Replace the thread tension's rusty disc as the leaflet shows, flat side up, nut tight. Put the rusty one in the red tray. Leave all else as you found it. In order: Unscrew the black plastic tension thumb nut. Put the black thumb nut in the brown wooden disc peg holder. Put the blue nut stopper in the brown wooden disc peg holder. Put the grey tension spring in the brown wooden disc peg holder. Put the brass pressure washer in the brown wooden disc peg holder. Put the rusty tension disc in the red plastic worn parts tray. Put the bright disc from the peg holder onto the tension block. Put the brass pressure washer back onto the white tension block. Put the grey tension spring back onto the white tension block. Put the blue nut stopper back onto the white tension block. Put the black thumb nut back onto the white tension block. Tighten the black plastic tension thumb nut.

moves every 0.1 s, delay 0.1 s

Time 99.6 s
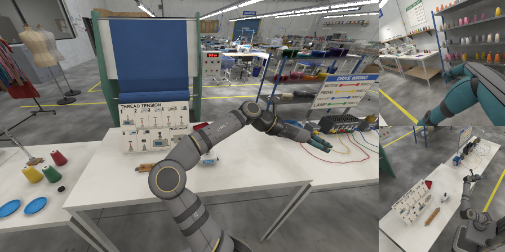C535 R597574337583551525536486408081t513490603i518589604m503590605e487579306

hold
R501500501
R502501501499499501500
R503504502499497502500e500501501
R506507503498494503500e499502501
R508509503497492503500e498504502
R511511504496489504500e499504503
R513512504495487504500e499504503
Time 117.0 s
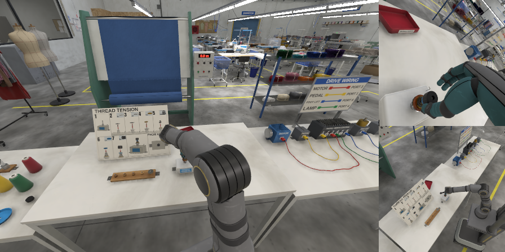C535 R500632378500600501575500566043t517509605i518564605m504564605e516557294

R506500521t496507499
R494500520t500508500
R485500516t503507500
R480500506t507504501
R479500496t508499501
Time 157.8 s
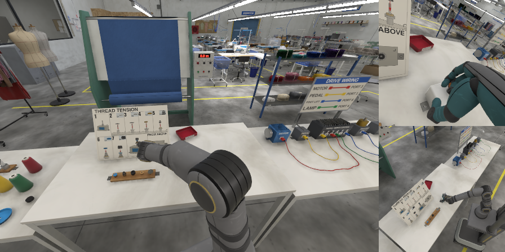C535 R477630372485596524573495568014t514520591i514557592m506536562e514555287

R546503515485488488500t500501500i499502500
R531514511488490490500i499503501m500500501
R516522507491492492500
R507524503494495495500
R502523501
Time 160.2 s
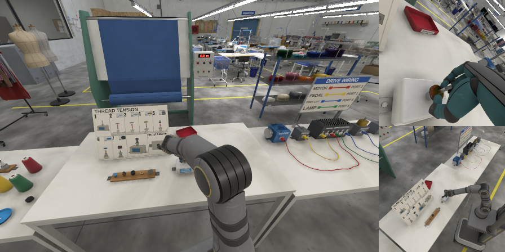C535 R495641377500600500559500581007t515525590i515553591m505536558e516557293

R500500501t500506498i501492497m500500498
R500496501t500507497m500500498
R500491500t501507497
R500486500
R500482500m500501498
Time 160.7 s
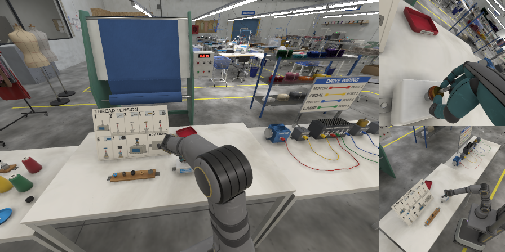C535 R495639377500600500559500581007t514525590i515553592m505536555e516557293

R500481500
R500481500
R500481500
R499481500
R491484499500499500500
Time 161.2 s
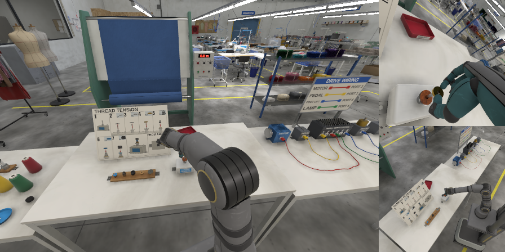C535 R495631377500600500559500581008t515525590i515553592m505537553e517556290

R481488497500497500500
R465499494500496500500
R453510491500495500500
R444519489500495500500
R439522488500495501500
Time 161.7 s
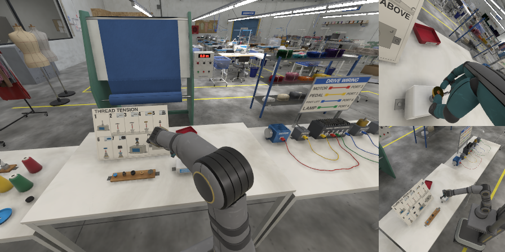C535 R481631374501600500554500584008t515525590i515553592m505537553e514557292

R437524488500495501500
R437524488500494501500e468517515
R437524487500494500500
R438523487500494500500
R445523489500495500500
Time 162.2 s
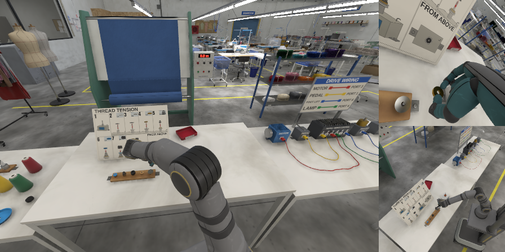C535 R454641369501600500547500588008t515525590i515553592m505537553e501564299

R454523491500496501500
R468523494500497501500
R480522496
R491515498
Rt500504498i501494497
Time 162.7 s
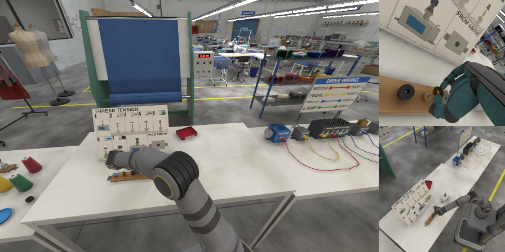C535 R441650366500600500544500590008t515525590i515553592m505537553e492572303

Rt500502499i501496498
Rm500500501
hold
hold
hold
hold
